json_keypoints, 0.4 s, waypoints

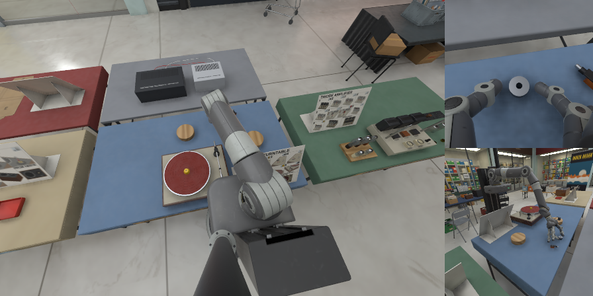R 833 37 30, 69 -16 -71, -22 -98 2, 52, tips 0 -39 176, 30 125 157, 0 36 178, -30 122 160. Base. Head -10 63. Camera 2 146 1028, 45 -8 -89, -17 -98 0
{"arm": {"points": [750.8, 56.8, 114.6, 841.1, 72.3, 29.1, 825.5, 1.8, 30.4], "thumb": [0.0, -39.2, 175.9], "index": [30.3, 124.6, 156.7], "middle": [0.0, 36.3, 177.9], "ring": [-30.3, 121.6, 159.8]}, "base": [0.0, 0.0, 0.000], "head": [-0.176, 1.100]}

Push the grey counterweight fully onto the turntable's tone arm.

{"arm": {"points": [753.7, 56.3, 108.3, 842.6, 64.8, 23.1, 830.2, 8.4, 24.1], "thumb": [0.0, -31.6, 175.9], "index": [30.3, 124.2, 157.1], "middle": [0.0, 28.4, 177.9], "ring": [-30.3, 124.6, 156.9]}}
